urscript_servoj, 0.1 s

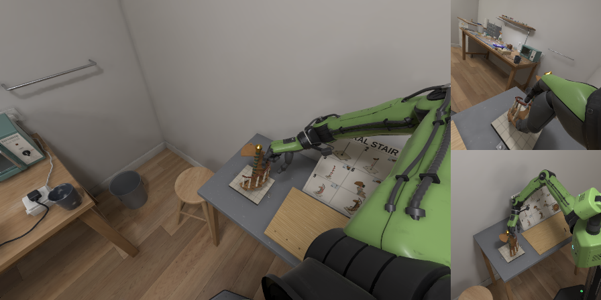R joints -46 105 88 47 79, 408 -392 164, -5 31 -95, 67 71 20, 26, tips 15 18 124, 16 76 126, 6 43 74, -10 40 66. Torso joints 737. Base. Head -29 46. Camera 121 -39 694, 61 -33 -72, -48 -88 0
servoj([-0.8017, 1.8381, 1.5352, 0.8118, 1.3869])
rq_move(185)
set_thumb([0.015, 0.018, 0.124])
set_index([0.016, 0.076, 0.126])
set_middle([0.006, 0.043, 0.074])
set_ring([-0.010, 0.040, 0.066])
set_torso([0.737])
set_base([0.000, 0.000, 0.0000])
set_head([-0.4986, 0.8007])

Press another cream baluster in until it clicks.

servoj([-0.8030, 1.8366, 1.5363, 0.8055, 1.3838])
set_index([0.015, 0.075, 0.126])
set_middle([0.007, 0.043, 0.075])
